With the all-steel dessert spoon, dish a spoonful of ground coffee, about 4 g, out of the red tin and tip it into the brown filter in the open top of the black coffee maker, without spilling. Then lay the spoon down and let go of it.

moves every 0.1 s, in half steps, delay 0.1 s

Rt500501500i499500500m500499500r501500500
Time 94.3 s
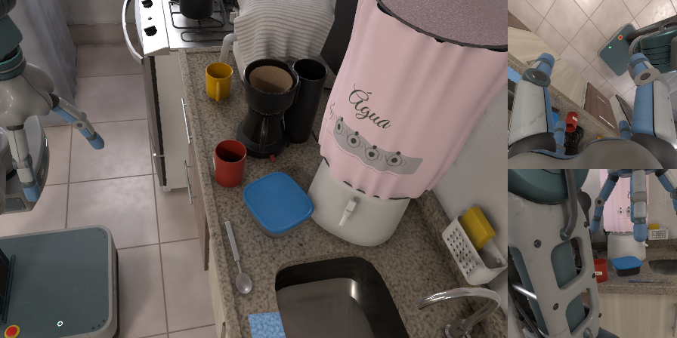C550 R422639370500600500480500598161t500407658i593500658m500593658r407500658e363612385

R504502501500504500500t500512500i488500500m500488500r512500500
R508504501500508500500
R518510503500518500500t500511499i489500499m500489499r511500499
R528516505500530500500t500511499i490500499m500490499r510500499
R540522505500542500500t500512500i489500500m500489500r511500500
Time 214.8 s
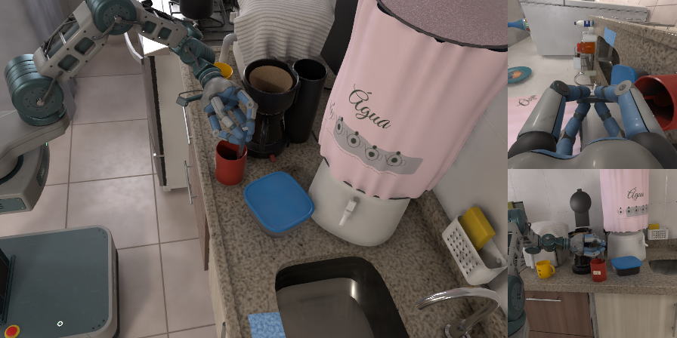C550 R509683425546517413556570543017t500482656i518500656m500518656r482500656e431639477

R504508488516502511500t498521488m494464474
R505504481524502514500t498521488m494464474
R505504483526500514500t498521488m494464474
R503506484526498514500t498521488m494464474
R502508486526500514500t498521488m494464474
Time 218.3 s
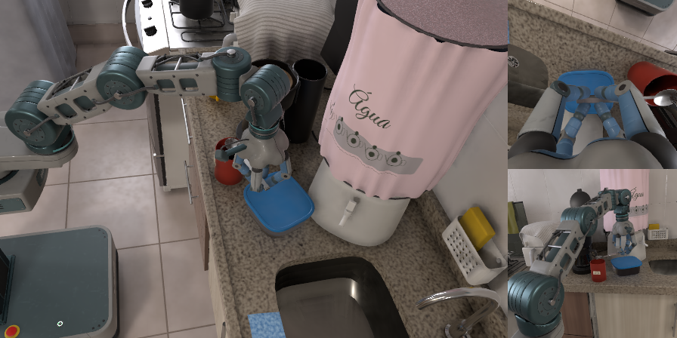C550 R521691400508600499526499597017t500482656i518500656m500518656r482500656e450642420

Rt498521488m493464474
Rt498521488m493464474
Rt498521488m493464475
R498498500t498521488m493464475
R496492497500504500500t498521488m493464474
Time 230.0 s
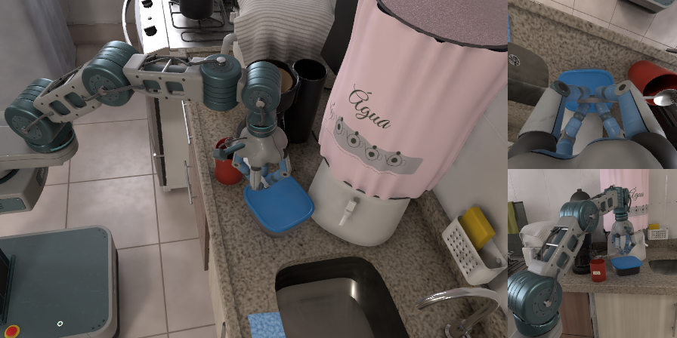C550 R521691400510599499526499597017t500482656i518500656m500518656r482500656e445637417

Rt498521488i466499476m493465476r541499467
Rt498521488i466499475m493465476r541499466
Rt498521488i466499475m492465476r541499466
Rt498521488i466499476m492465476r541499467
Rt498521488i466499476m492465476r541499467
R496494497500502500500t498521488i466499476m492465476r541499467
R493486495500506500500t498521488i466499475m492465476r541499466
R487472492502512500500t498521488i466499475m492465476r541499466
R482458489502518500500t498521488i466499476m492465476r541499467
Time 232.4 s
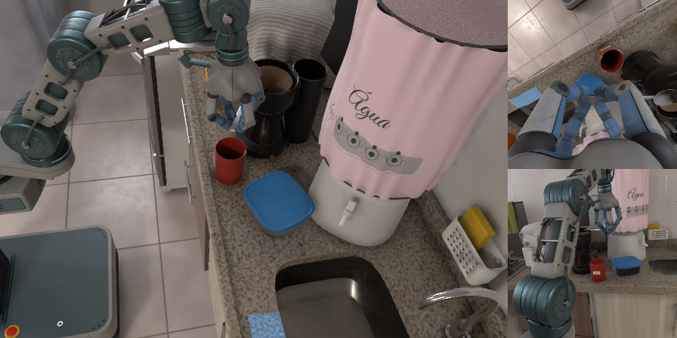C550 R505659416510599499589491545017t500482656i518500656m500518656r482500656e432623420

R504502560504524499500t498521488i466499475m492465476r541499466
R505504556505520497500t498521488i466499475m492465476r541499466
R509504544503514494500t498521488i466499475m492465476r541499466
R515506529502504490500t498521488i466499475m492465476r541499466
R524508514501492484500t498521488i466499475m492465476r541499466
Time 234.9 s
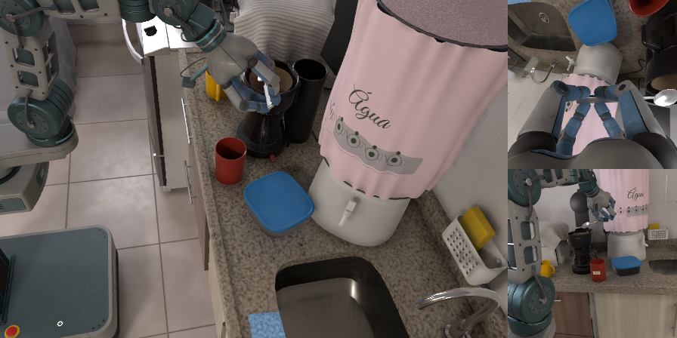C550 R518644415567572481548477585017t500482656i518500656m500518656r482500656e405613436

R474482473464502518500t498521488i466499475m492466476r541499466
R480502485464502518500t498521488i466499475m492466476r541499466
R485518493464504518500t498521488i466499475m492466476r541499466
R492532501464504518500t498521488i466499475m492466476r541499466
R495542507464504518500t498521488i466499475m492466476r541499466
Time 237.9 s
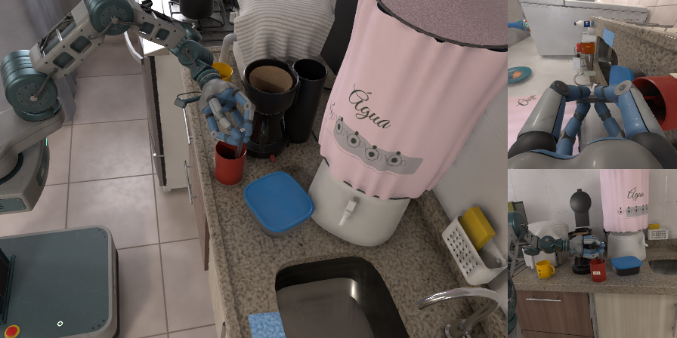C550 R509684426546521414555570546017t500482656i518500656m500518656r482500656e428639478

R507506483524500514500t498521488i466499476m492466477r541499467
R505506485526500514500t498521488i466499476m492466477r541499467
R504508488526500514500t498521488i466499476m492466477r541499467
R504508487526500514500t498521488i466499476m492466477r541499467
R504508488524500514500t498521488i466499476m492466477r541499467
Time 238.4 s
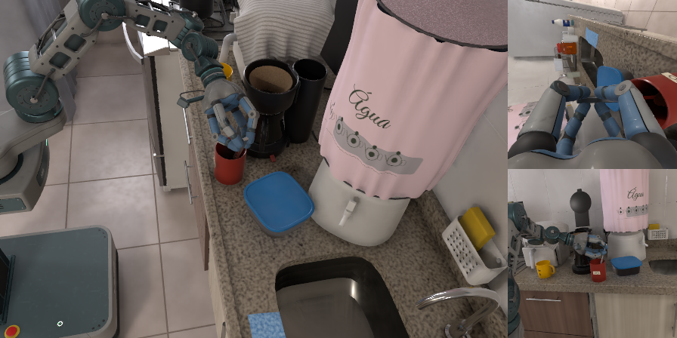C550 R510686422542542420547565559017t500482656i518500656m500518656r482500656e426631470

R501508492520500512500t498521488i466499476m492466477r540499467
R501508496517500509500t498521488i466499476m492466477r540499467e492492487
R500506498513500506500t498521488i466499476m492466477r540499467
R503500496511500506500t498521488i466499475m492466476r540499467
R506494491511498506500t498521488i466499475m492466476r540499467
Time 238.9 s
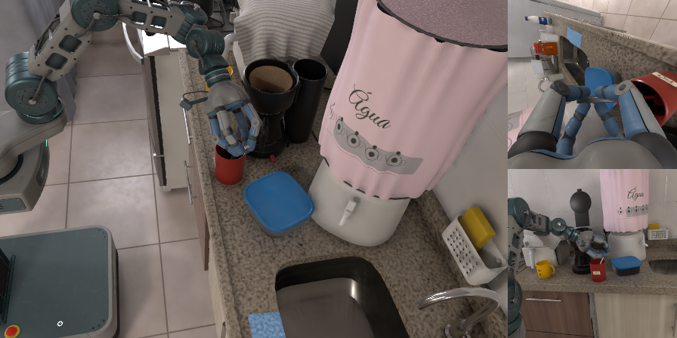C550 R510689421538558427542559569017t500482656i518500656m500518656r482500656e425629466

R509488481515500509500t498521488i466499476m492466477r540499467
R512482476520500512500t498521488i467499476m492466477r540499467
R517486470526500514500t498521488i467499476m492466477r540499467
R518490466528500517500t498521488i466499476m492466477r540499467
R520496467532500517500t498521488i466499476m492466477r540499467
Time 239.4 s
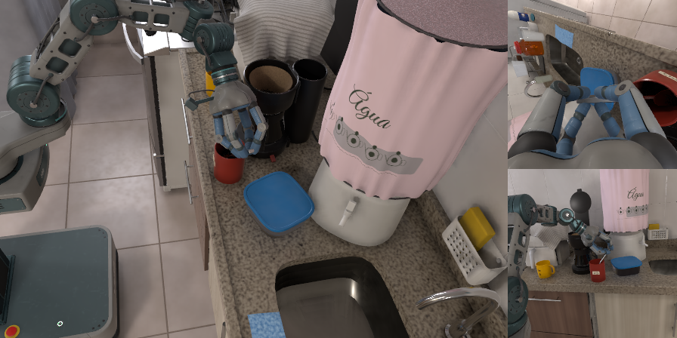C550 R513686416531572439536550578017t500482656i518500656m500518656r482500656e429628457

R520502467534500518500t498521488i466499476m492466477r540499467
R518510464536500518500t498521488i467499475m492466476r540499467
R515516468536500516500t498521488i467499475m492466476r540499467
R513516472535498512500t498521488i467499476m492466477r540499467
R510514477535498510500t498521488i467499476m492466477r540499467
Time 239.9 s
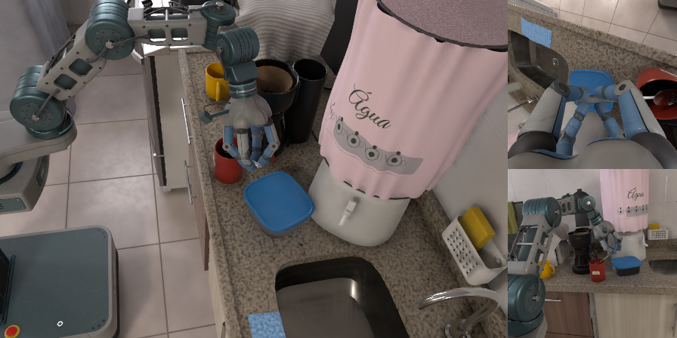C550 R517689408519591463530530590017t500482656i518500656m500518656r482500656e441633442

R505514481533498508500t498521488i467499476m492466477r540499467
R507516483529498507500t498521488i467499476m492466477r540499467
R506514487525498506500t498521488i467499476m492466477r540499467
R508512489521498506500t498521488i467499476m492466477r540499467
R511510486519498505500t498521488i467499476m492466477r540499467
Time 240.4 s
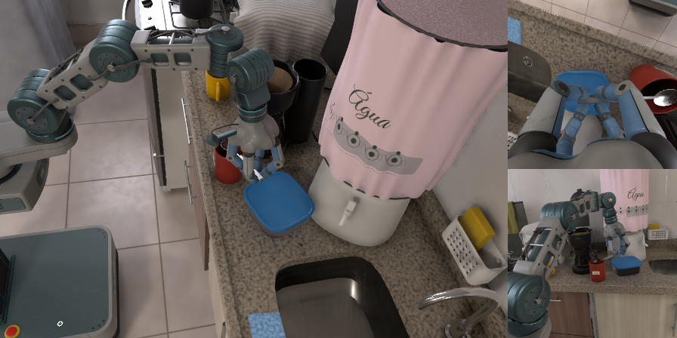C550 R518693405513598488527508596017t500482656i518500656m500518656r482500656e445639431

R510508488518498503500t498521488i467499476m492466477r540499467
R509502485514500502500t498521488i467499476m492466477r540499467
R506494489t498521488i467499476m492466477r540499467
R504484488t498521488i467499476m492466477r540499467
R504480490t498521488i467499476m492466477r540499467
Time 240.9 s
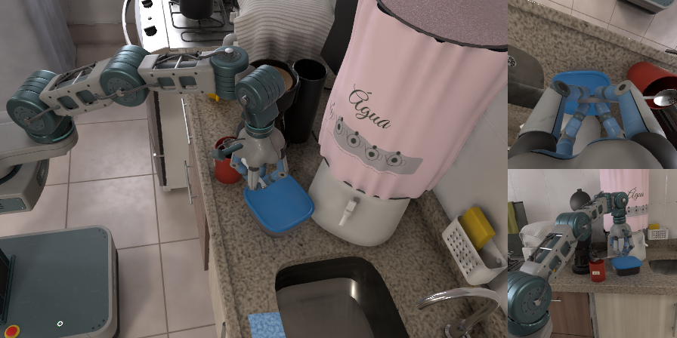C550 R520693402510600499526499597017t500482656i518500656m500518656r482500656e449644425

R503486494t498521488i467499476m492466477r540499467
Rt498521488i467499476m492466477r540499467
Rt498521488i467499476m492466477r540499467
R500500500500500498500t498521488i467499476m492466477r540499467
Rt498521488i467499476m492466477r540499467
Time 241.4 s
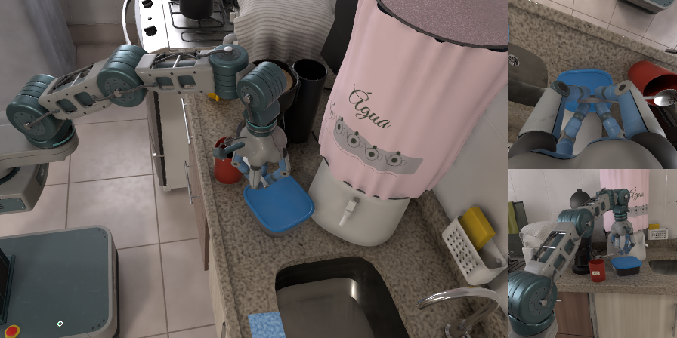C550 R521691401510599499526499597017t500482656i518500656m500518656r482500656e449643423

Rt498521488i467499476m492466477r540499467
Rt498521488i467499476m492466477r540499467
R500500500t498521488i467499476m492466477r540499467
Rt498521488i467499476m492466477r540499467
R500498500t498521488i467499476m492466477r540499467
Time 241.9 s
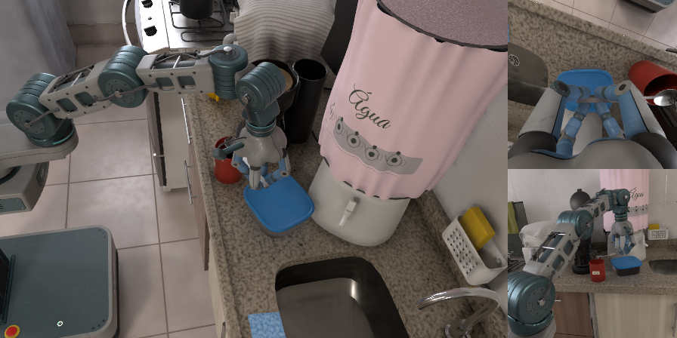C550 R521691401511599499526498597017t500482656i518500656m500518656r482500656e449644424

R496492497500504500500t498521488i467499476m492466477r540499467
R493484495500506500500t498521488i467499476m492466477r540499467
R485468491502512500500t498521488i467499476m492466477r540499467
R480454488502518500500t498521488i467499476m492466477r540499467
R472440487502526500500t498521488i467499476m492466477r540499467
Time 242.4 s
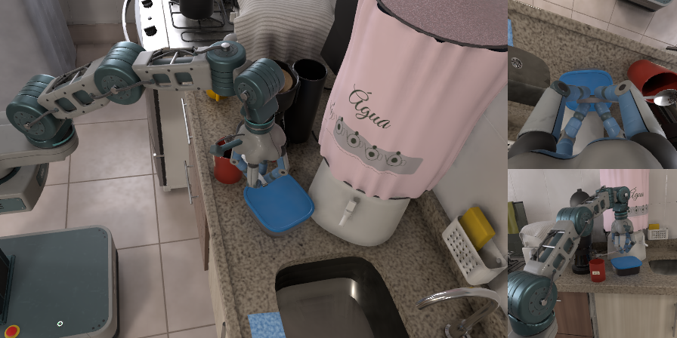C550 R519686399511599498532498595017t500482656i518500656m500518656r482500656e446637421

R465430488504530501500t498521488i467499476m492466477r540499467e454442458
R463426492504534501500t498521488i467499476m492466477r540499467e463464467
R464428498504536499500t498521488i467499476m492466477r540499467e477480492
R468436511506536499500t498521488i467499476m492466477r540499467e485488508
R470446523506536501500t498521488i467499476m492466477r540499467
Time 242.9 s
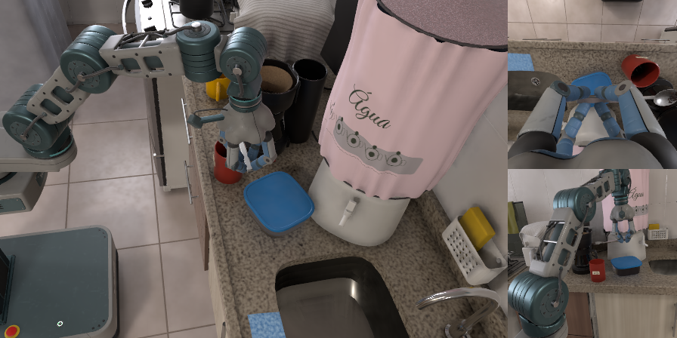C550 R510669398511599498558495581017t500482656i518500656m500518656r482500656e436627417

R473456528506538501500t498521488i467499476m492466477r540499467
R480466537504538501500t498521488i467499476m492466477r540499467
R486476548504534501500t498521488i467499476m492466477r540499467
R493486554504532501500t498521488i467498476m492466477r540499467
R497492556506530499500t498521488i467498476m492466477r540499467
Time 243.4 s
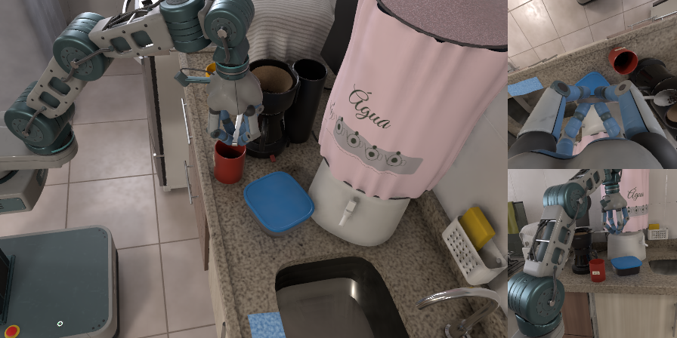C550 R504660407510599498581492558017t500482656i518500656m500518656r482500656e433625423

R500496559506528499500t498521488i467498476m492466477r540499467
R502500561504526501500t498521488i467498476m492466477r540499467
R504504560504524501500t498521488i467498476m492466477r540499467
R505504558504522501500t498521488i467498476m492466477r540499467
R505502554504520499500t498521488i467498476m492466477r540499467
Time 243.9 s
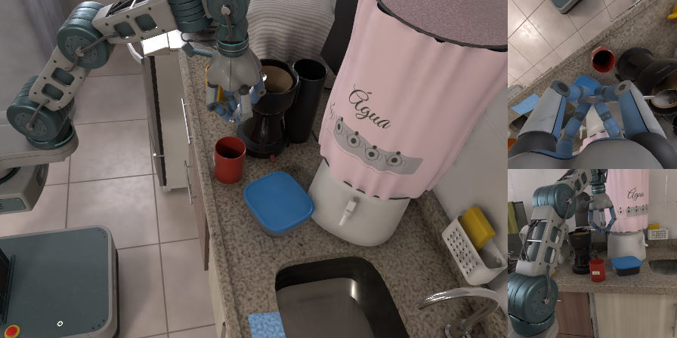C550 R505659424510599500594490534017t500482656i518500656m500518656r482500656e433625431

R513502545503512494500t498521488i467498476m492466477r540499467
R517504531500502488500t498521488i467498476m492466477r540499467
R524504514497490483500t498521488i467498476m492466477r540499467
R529504499493482479500t498521488i467498476m492466477r540499467
R536504492492476476500t498521488i467498476m491466477r540499467
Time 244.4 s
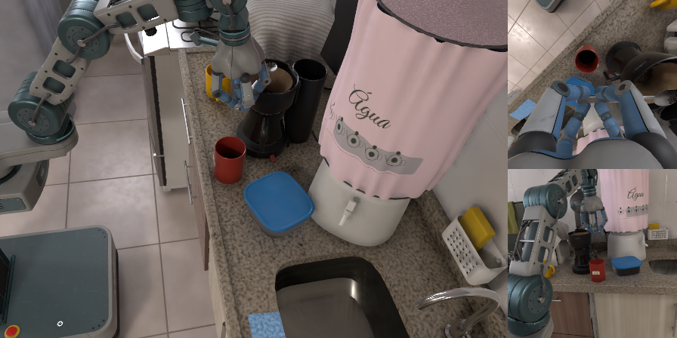C550 R509660431519598499593482533017t500482656i518500656m500518656r482500656e429623436

R536502488490472474500t498521488i467498476m491466477r540499467
R536496490488472474500t498521488i467498476m491466477r540499467
R536494492486472473500t498521488i467498476m491466477r540499467
R535492496484472473500t498521488i467498476m491466477r540499467
R533490495485474471500t498521488i467498476m491466477r540499467
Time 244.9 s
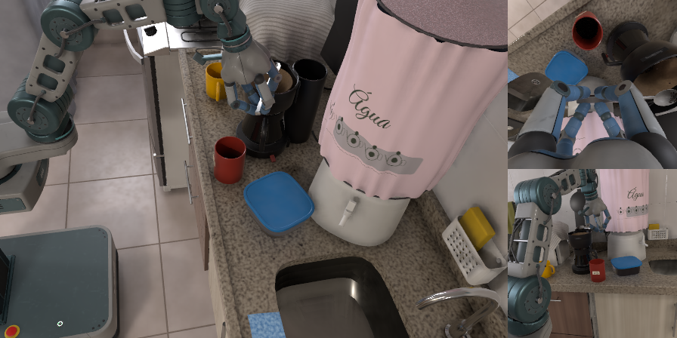C550 R520660429541591497576468557017t500482656i518500656m500518656r482500656e423619436

R529486495485478469500t498521488i467498476m491466477r540499467
R523486498485480469500t498521488i467498476m491466477r540499467
R516488499485484467500t498521488i467498476m491466477r540499467
R507492497489490468500t498521488i467498476m491466477r540499467
R492494488494498473500t498521488i467498476m491466477r540499467
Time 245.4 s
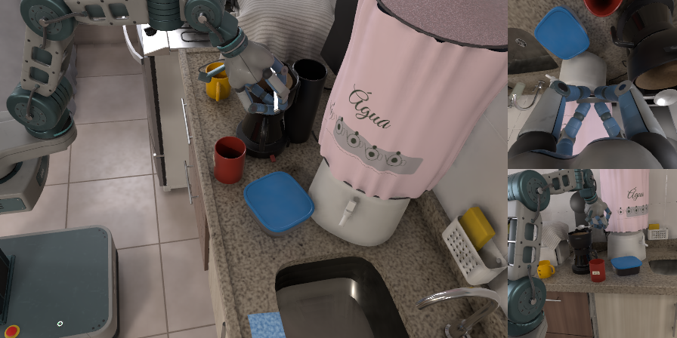C550 R527657428567574495552458574017t500482656i518500656m500518656r482500656e412615439

R477494478499506482500t498521488i467498476m491466477r540499467
R467492464505514495500t498521488i467498476m491466477r540499467
R461492455512518504500t498521488i467498476m491466477r540499467
R462494451516524511500t498521488i467498476m491466477r540499467
R463494451520528515500t498521488i467498476m491466477r540499467
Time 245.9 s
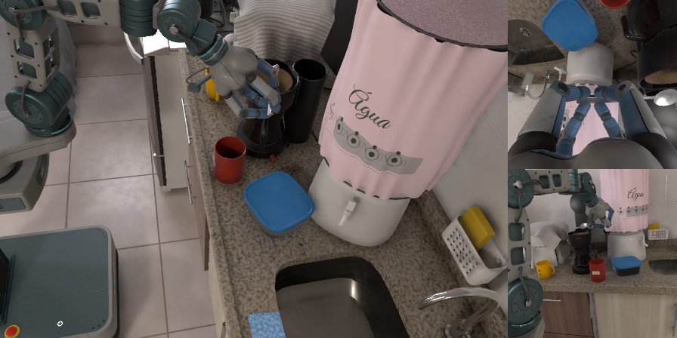C550 R520655420570571491557452566017t500482656i518500656m500518656r482500656e403613439

R472494459522530514500t498521488i467498476m491466477r540499467
R477498466522530512500t498521488i467498476m491466477r540499467
R481502468523530510500t498521488i467498476m491466477r540499467
R481504470523532510500t498521488i467498476m491466477r540499467
R483506469521532510500t498521488i467498476m491466477r540499467
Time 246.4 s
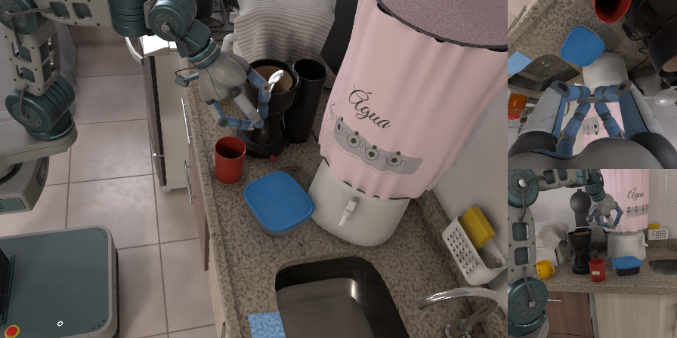C550 R513655410559580489577448538017t500482656i518500656m500518656r482500656e405613435

R485510471521532510500t498521488i467498476m491466477r540499467
R487514471521532508500t498521488i467498476m491466477r540499467
R488516472521534508500t498521488i467498476m491466477r540499467
R488516474519534507500t498521488i467498476m491466477r540499467
R490518474519534507500t498521488i467498476m491466477r540499467
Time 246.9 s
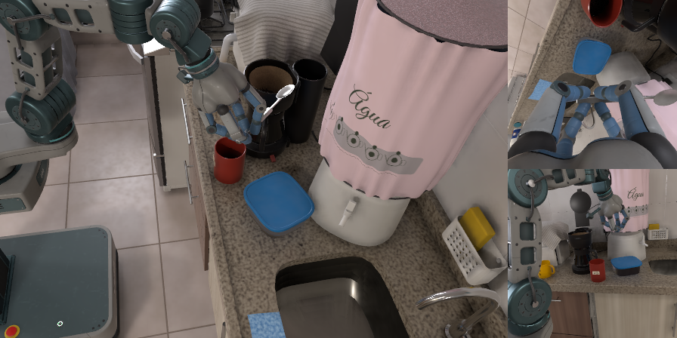C550 R508658402549586488587450503017t500482656i518500656m500518656r482500656e409614431

R490520474517534507500t498521488i467498476m491466477r540499467
R492522474517534507500t498521488i467498476m491466477r540499467
R494522477517534507500t498521488i467498476m491466477r540499467
R494524477517534507500t498521488i467498476m491466477r540499467
R494526477517536507500t498521488i467498476m491466477r540499467e522510489
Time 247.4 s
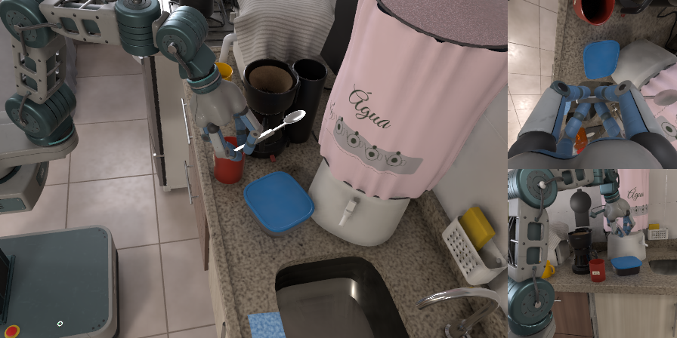C550 R506664396540591488585458468017t500482656i518500656m500518656r482500656e413615427

R496526477517536507500t498521488i467498476m491466477r540499467
R497526481515536507500t498521488i467498476m491466477r540499467
R497528479513536506500t498521488i467498476m491466477r540499467
R499530480513536506500t498521488i467498476m491466477r540499467
R499530482513536506500t498521488i467498476m491466477r540499467
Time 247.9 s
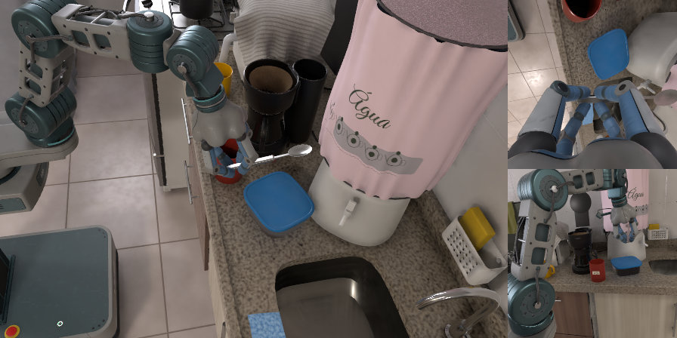C550 R505671390531595489572470437017t500482656i518500656m500518656r482500656e419618424

R501530480513538506500t498521488i467498476m491466477r540499467
R501532482513538506500t498521488i467498476m491466477r540499467
R503532484511536506500t498521488i467498476m491466477r540499467
R503532484511536506500t498521488i467498476m491466477r540499467
R503534484511538506500t498521488i467498476m491466477r540499467
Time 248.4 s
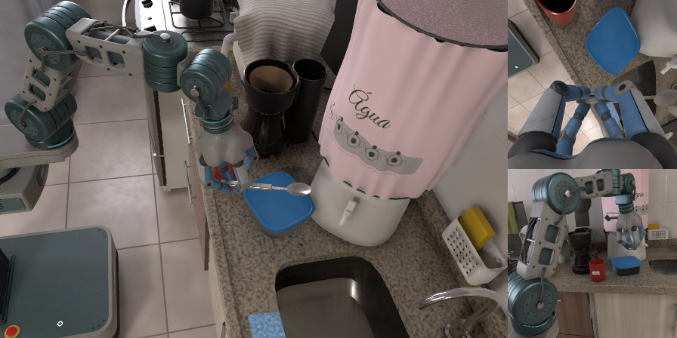C550 R505680386522597492547482414017t500482656i518500656m500518656r482500656e425621419

R503536484509538506500t498521488i467498476m491466477r540499467
R503536484509538506500t498521488i467498476m491466477r540499467
R504536487509536506500t498521488i467498476m491466477r540499467
R506538487509536506500t498521488i467498476m491466477r540499467
R506538489507538505500t498521488i467498476m491466477r540499467
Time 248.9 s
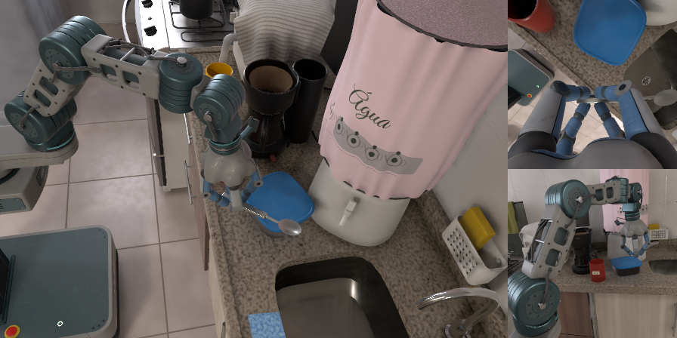C550 R506689382513599495516492402017t500482656i518500656m500518656r482500656e432626414

R506538489507538505500t498521488i467498476m491466477r540499467
R506536491506536503500t498521488i467498476m491466477r540499467
R503526492504524503500t498521488i467498476m491466477r540499467
Rt498521488i467498476m491466477r540499467
Rt498521488i467498476m491466477r540499467
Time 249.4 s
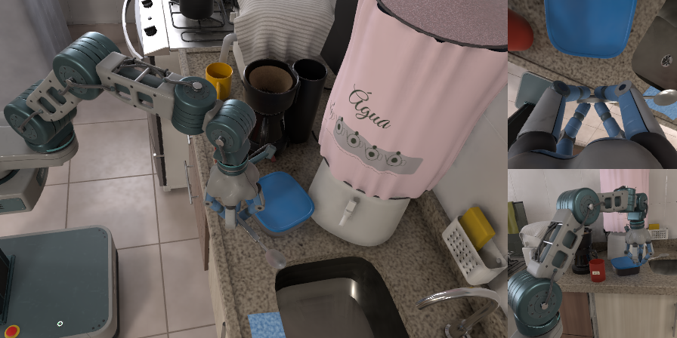C550 R507698380508600497488498401017t500482656i518500656m500518656r482500656e436629411

Rt498521488i467498476m491466477r540499467
Rt498521488i467498476m491466477r540499467
R502508498500508500500t498521488i467498476m491466477r540499467
R505524495504522503500t498521488i467498476m491466477r540499467
R507540493505532505500t498521488i467498476m491466477r540499467
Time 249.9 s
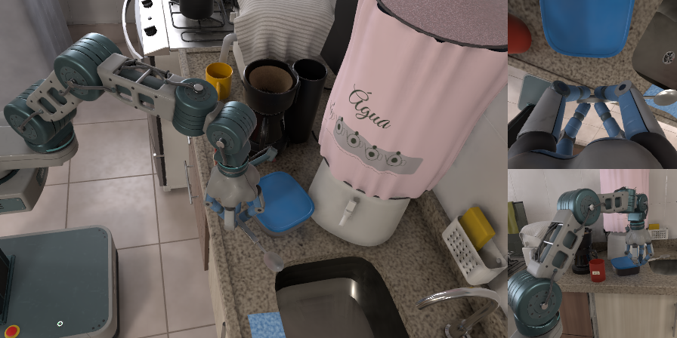C550 R507700379507600497481498402017t500482656i518500656m500518656r482500656e437631411

R508552491505536507500t498521488i467498476m491466477r540499467
R507554493503534507500t498521488i467498476m491466477r540498467
R507556495503530507500t498521488i467498476m491466477r540498467
R507554495503522505500t498521488i467498476m491466477r540498467
R505548497502514502500t498521488i467498476m491466477r540498467
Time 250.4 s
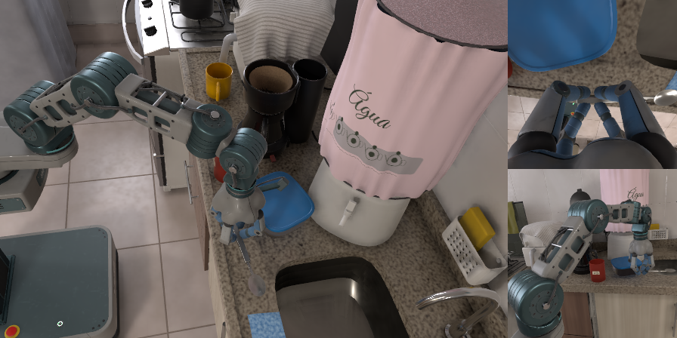C550 R509714378500600500454500411017t500482656i518500656m500518656r482500656e443638407

R502536498t498521488i467498476m491466477r540498467
R500526500500502500500t498521488i467498476m491466477r540498467
R500518500t498521488i467498476m491466477r540498467
R500512500t498521488i467498476m491466477r540498467
Rt498521488i467498476m491466477r540498467
